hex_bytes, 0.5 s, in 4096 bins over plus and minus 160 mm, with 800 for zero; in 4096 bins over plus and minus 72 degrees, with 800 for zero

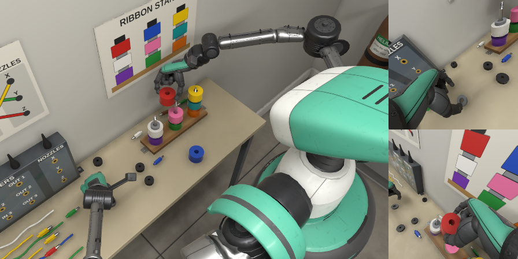R -34 850 789, -13 93 -35, -93 1 37, 34, tips 15 13 125, 15 79 125, 6 45 65, -10 42 58, -22 41 53. L -209 1013 499, 15 98 10, 56 0 -83, 31, tips 15 -16 124, 15 -78 125, 7 -44 74, -10 -40 66, -21 -39 59. Base. Camera 1081, 5 80 60, 100 -7 0

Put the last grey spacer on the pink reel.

7CE8BE988800800800CDB7F18097FD8008008008008008008008008007FB80D7F57EE803806803803802AF1800800800800800800800800800800800800800800800800800800
